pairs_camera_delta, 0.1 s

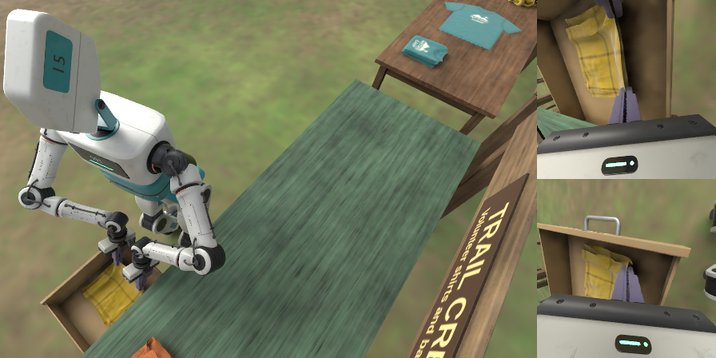R -647 355 1219, -30 75 59, 56 -36 74, 2. L -528 441 1170, -30 76 58, 56 -36 75, 3. Base. Camera 1965, 2 -51 -86

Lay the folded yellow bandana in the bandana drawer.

R: position x=+0 y=+0 z=+1 rotation rx=-0.1 ry=-0.3 rz=+0.2 grip=-2 | L: position x=+0 y=+1 z=+1 rotation rx=-0.2 ry=-0.1 rz=+0.4 grip=-3 | base forward=+0 left=+0 turn_left=+0.0
